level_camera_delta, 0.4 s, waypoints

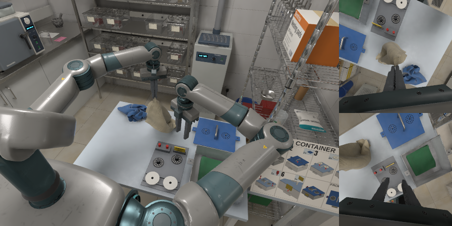R 71 670 596, 0 100 0, 62 0 -78, 45. L -73 652 855, 0 100 0, -97 0 -26, 2. Base. Camera 912, 1 68 74, 100 -2 0

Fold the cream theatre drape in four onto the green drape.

R480495515508466498500 L500440500500500500501 B500500500
